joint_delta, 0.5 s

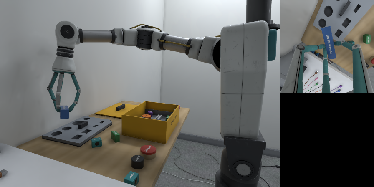R joints 109 11 -103 66 -73 79 44, 631 89 149, 6 11 -99, -99 -15 -7, 23, tips 0 -14 197, 27 16 200, -5 -6 198. Torso joints 284. Base. Camera 79 539 343, 42 -89 -19, -90 -43 2

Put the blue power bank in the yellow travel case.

R496697540758491548124486t500495501i493496498m506505499 B500500500
